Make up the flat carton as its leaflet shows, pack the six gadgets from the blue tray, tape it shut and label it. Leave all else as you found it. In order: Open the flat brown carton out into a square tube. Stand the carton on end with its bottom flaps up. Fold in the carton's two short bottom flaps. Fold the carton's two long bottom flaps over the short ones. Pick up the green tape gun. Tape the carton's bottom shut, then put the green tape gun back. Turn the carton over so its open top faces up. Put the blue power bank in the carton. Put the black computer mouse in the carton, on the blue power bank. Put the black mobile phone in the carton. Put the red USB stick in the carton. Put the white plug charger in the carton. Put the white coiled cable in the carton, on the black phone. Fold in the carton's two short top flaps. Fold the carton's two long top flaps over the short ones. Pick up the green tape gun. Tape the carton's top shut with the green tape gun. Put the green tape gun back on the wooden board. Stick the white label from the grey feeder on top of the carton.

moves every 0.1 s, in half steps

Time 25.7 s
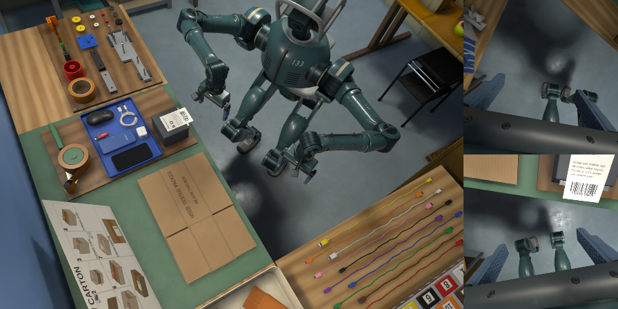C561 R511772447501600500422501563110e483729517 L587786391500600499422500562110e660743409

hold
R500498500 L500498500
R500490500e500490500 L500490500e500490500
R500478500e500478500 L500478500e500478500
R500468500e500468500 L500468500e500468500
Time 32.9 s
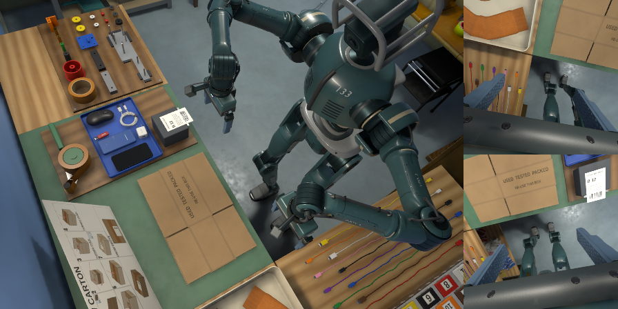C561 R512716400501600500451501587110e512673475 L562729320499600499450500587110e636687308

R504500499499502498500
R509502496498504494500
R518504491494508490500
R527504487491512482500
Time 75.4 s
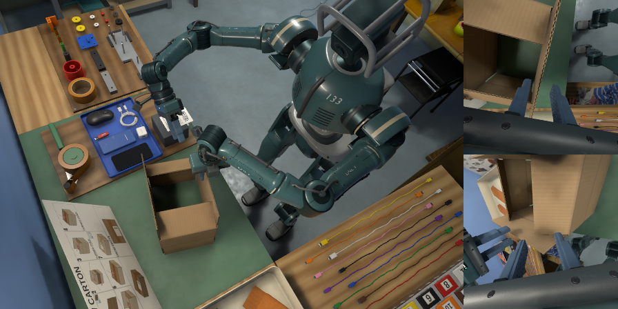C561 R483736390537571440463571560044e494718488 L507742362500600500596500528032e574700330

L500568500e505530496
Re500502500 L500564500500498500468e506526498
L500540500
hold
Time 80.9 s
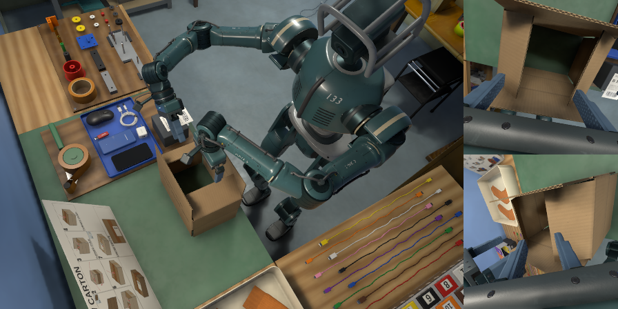C561 R483736390537571440463571560044e494718489 L506737370500600500448500585110e571693334

R507524491
R516548481 L500502500
R523560476499502498500 L500520500
R521556477497502497500 L502538499
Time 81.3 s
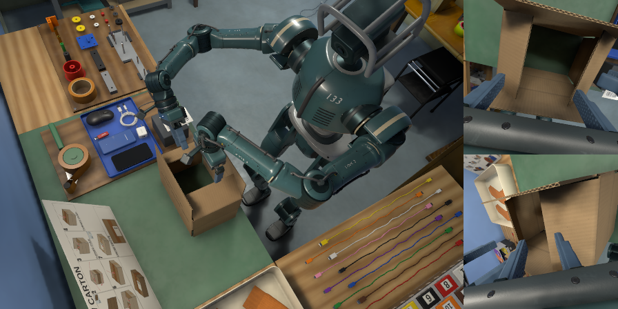C561 R486744386537570439464571560044e495722488 L506738370500600500448500585110e571694333

R517542478489500494500 L502546499
R515526479478500487500 L502546499
R510518483469500482500 L503544501
R510518487466500479500 L501544504
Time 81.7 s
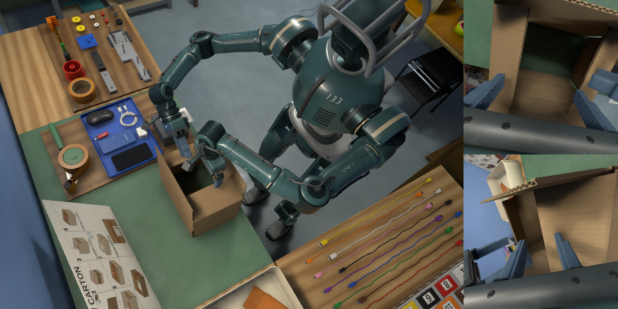C561 R489751382542557430470582549044e498730488 L506748370500600500448500585110e572700332

R508518488467500477500 L494540511
R507518491468498478500 L487536520
R505520491468498480500 L485534523
R506522493471500481500 L489534522
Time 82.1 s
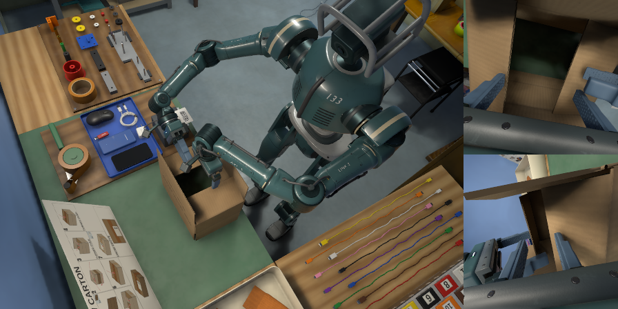C561 R490754380549532419484595527044e503741489 L504756373500600500448500585110e570704335

R505520496477500485500 L491534514e489512515
R499512503487502488492 L492534512e492510512
R480478532506506478500 L495534509
R459446559523510465500 L498530505
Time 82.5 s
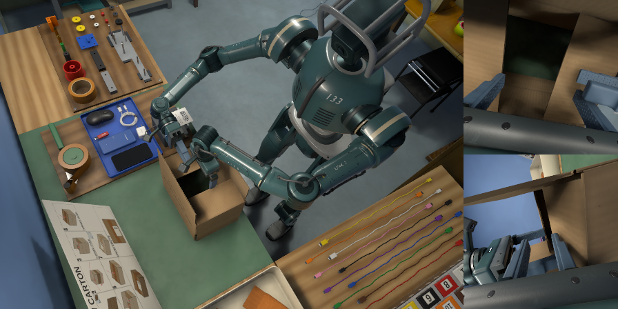C561 R489755382550518416497598519036e506745490 L503764376500600500448500585110e568707338

R449444561532514457500e478448543 L498520501
R452466541535516454500e482456524 L500516500
R454484525535516452500e483466507
R454490520535516452500 L500508500
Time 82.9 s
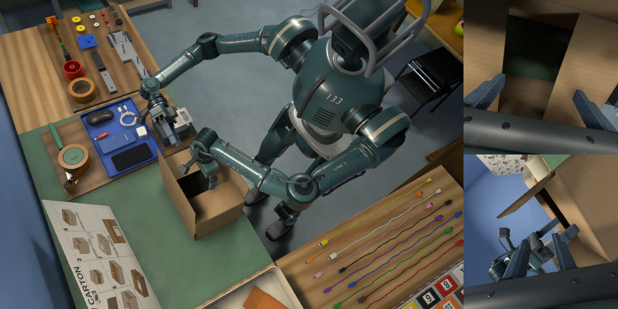C561 R479747392548521415532586540036e502736496 L503766376499600500448500585110e568708338

R454492520535516454500
R455494518535516454500
R457494517535514452500
R457494515535514452500
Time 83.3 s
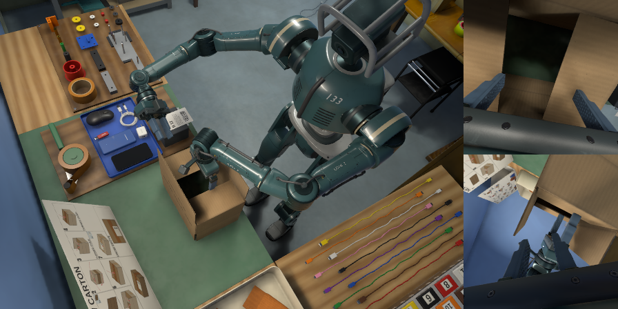C561 R470745397548526416563556553036e499731494 L503766376499600500448500585110e568708338

R460494507535516454500
R467496492535516454500
R474500472535516454500
R480502461534516456500
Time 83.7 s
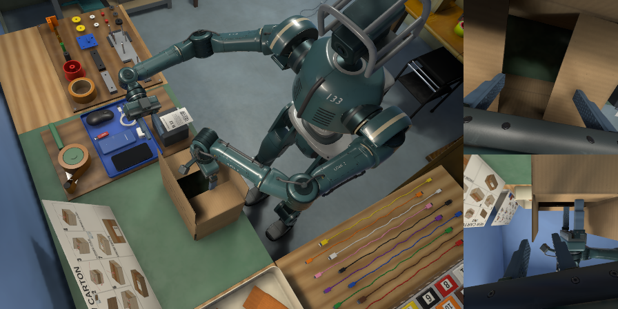C561 R462744395549530418582516554036e496726486 L503766376499600500448500585110e568708338

R489500472521510472500
R496500491
hold
hold
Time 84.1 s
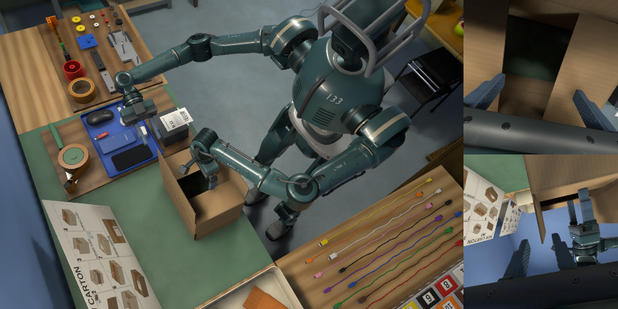C561 R461744392549531419586500552036e495725481 L503766376499600500448500585110e568708338

R515504477500500500494e499498496
R530510456500498500486
R535512447
R532516451
